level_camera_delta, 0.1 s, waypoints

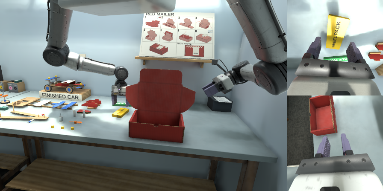R 303 199 790, -80 59 12, 14 0 99, 33. L -118 328 955, 0 100 0, -95 0 32, 73. Base. Camera 395, 1 28 96, 100 -4 0

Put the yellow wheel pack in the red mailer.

R500501499501500500500 L499527501500499500500 B500500500
